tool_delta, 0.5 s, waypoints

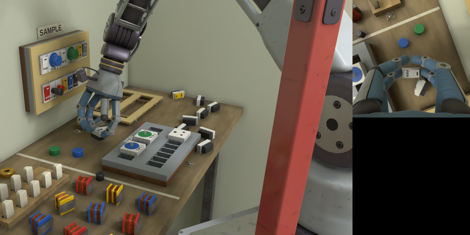R -187 439 909, -26 92 -29, -75 0 66, 1, tips 18 -11 141, 18 7 139, -18 28 146, -18 -27 146. Base. Camera 1265, 2 40 92, 100 -5 0

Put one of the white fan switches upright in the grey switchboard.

R488399452511499470532t500486506i500518507m500494501r500505501 B500500500
